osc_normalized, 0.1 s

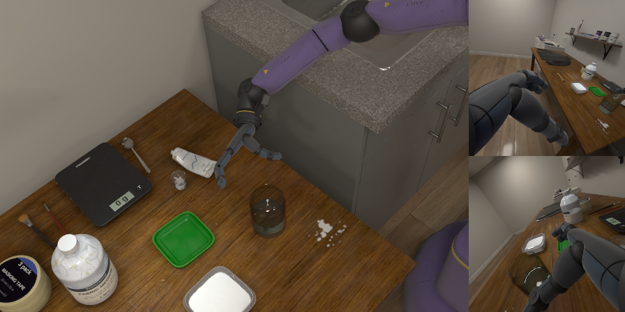R 551 -509 120, 23 87 -43, 97 -26 0, 83, tips 17 -31 90, 26 113 92, 7 113 92. L 475 62 272, 2 -78 -63, -100 -2 0, 83, tips 17 11 104, 26 -92 107, 7 -92 107. Camera 993 39 1078, -37 -50 -78, -73 68 -9

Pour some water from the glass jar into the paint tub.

[0.000, 0.000, -0.013, 0.000, 0.000, 0.000, -1.00, 0.000, 0.000, 0.000, 0.000, 0.000, 0.000, 0.000, 0.000, 0.000, -0.003, -0.002, -0.014, 0.000, 0.000, 0.000, -1.00, 0.000, 0.000, 0.000, 0.000, 0.000, 0.000, 0.000, 0.000, 0.000]
